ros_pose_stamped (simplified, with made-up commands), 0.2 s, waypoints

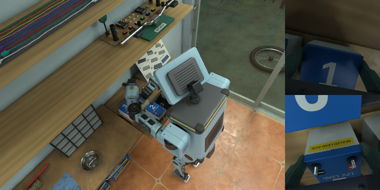R 483 15 101, 37 1 -93, -4 100 -1, 99. L 605 19 101, 21 1 -98, 3 -100 0, 99. Base. Camera -289 634 1474, 47 -39 -79, -76 -64 -14
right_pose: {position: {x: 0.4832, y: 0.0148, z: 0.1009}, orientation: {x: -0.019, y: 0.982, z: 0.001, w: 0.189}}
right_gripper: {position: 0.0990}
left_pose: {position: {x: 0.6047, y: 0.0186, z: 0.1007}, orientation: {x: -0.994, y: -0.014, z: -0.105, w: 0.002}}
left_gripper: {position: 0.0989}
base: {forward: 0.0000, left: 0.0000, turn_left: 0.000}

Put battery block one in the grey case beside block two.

right_pose: {position: {x: 0.4832, y: 0.0159, z: 0.1194}, orientation: {x: -0.018, y: 0.982, z: 0.000, w: 0.189}}
right_gripper: {position: 0.0888}
left_pose: {position: {x: 0.6043, y: 0.0200, z: 0.1187}, orientation: {x: -0.994, y: -0.014, z: -0.105, w: 0.002}}
left_gripper: {position: 0.0889}
base: {forward: 0.0000, left: -0.0002, turn_left: 0.000}
